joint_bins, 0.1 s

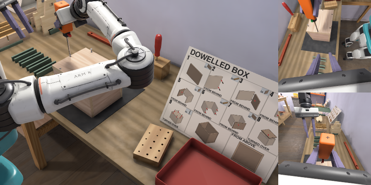R joints 97 42 -85 105 107 -45 -11, 504 25 298, 25 77 -58, 95 -31 1, 42. L joints 126 57 -119 106 125 -67 -43, 450 189 232, 7 -43 -90, -99 -14 -1, 37. Torso joints 409. Base. Camera -192 -743 812, 65 40 -65, 54 -84 1

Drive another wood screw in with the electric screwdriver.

128 127 128 127 128 128 128 64 128 128 128 128 128 128 128 73 128 128 128 128
